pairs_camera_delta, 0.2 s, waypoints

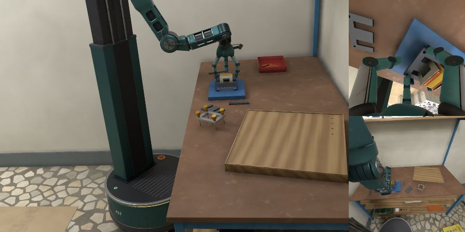R 271 -228 2086, 11 90 41, -13 43 -89, 72, tips 0 -20 145, 49 28 153, -49 28 153. Base. Camera 774, -10 -90 -42

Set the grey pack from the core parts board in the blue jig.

position x=+0 y=-1 z=+0 rotation rx=-0.2 ry=+0.0 rz=+0.0 grip=-14 thumb thumb_x=+0 thumb_y=-2 thumb_z=+1 index index_x=-37 index_y=-21 index_z=-10 middle middle_x=+36 middle_y=-21 middle_z=-10 | base forward=+0 left=+0 turn_left=+0.0
